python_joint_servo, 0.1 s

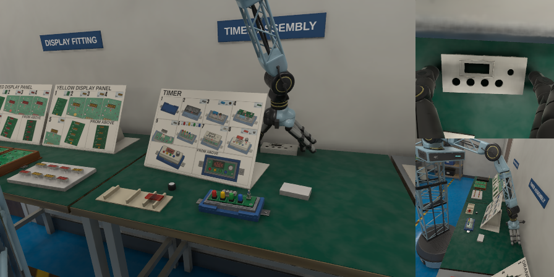R joints -26 91 -10 62 52 17 30, 827 305 807, 22 18 -96, 62 -78 0, 152, tips 0 -89 176, 30 122 160, 0 87 178, -30 124 157. Torso joints 871. Base. Camera 86 -453 1216, 46 82 -34, 86 -50 -5
arm.servo_j([-0.447, 1.592, -0.173, 1.076, 0.904, 0.292, 0.527])
arm.gripper.move(0.152)
arm.move_thumb(0.000, -0.089, 0.176)
arm.move_index(0.030, 0.122, 0.160)
arm.move_middle(0.000, 0.087, 0.178)
arm.move_ring(-0.030, 0.124, 0.157)
torso.move(0.871)
base.move(0.000, 0.000, 0.000)

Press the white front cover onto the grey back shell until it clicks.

arm.servo_j([-0.445, 1.598, -0.170, 1.072, 0.904, 0.288, 0.525])
arm.move_thumb(0.000, -0.089, 0.175)
arm.move_index(0.030, 0.126, 0.156)
arm.move_middle(0.000, 0.087, 0.177)
